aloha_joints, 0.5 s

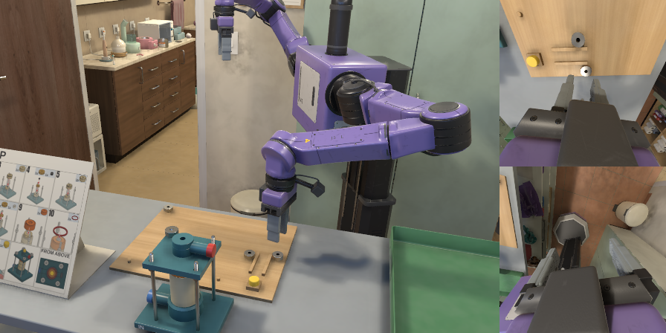R joints 159 56 57 116 89 126 -171, 359 -225 399, 0 0 -100, 0 -100 0, 94. L joints 69 109 96 135 -69 -90 15, 311 411 93, 1 0 -100, -62 -79 0, 33. Torso joints 794. Base. Camera 552 1303 676, -17 -90 -41, -98 18 3
[1.211, 1.908, 1.674, 2.354, -1.197, -1.569, 0.265, 0.35, 2.783, 0.979, 1.003, 2.028, 1.556, 2.194, -2.982, 1.00, 0.794, 0.000, 0.000, 0.000]

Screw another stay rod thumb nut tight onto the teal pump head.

[1.157, 1.881, 1.573, 2.348, -1.363, -1.427, 0.594, 0.35, 2.785, 0.981, 1.003, 2.031, 1.555, 2.195, -2.982, 1.00, 0.794, 0.000, 0.000, 0.000]
